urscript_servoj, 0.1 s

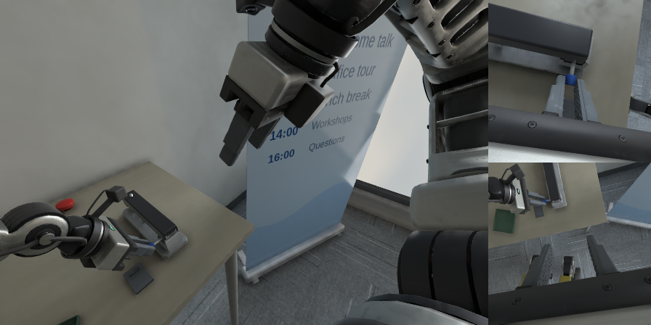R joints 137 65 -79 137 -63 97 64, 288 -197 1094, 47 11 -88, 23 -97 0, 49. L joints 99 20 -117 94 -77 33 -10, 466 -47 810, 13 -53 -84, -97 -23 0, 15. Torso joints 311. Base. Camera 110 -56 1207, 67 -53 -52, -62 -78 0
servoj([2.3870, 1.1379, -1.3859, 2.3824, -1.0917, 1.6875, 1.1116]) # right
rq_move(142) # right
servoj([1.7333, 0.3408, -2.0479, 1.6446, -1.3380, 0.5705, -0.1727]) # left
rq_move(221) # left
set_torso([0.311])
set_base([0.000, 0.000, 0.0000])

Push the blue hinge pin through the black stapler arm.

servoj([1.7287, 0.3213, -2.0426, 1.6264, -1.3361, 0.5733, -0.1688]) # left
rq_move(255) # left
set_base([0.000, 0.000, 0.0002])
